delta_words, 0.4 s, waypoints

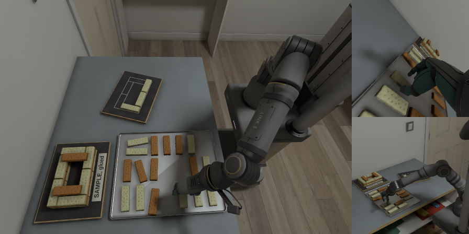R 62 598 120, -3 100 0, -100 -3 -4, 19, tips 12 17 105, 13 61 106, 5 37 62. Base. Camera 631, 5 83 55, 100 -6 0

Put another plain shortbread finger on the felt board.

R down 12 tipaway 0t500500500i500500500m500500500 B500500500
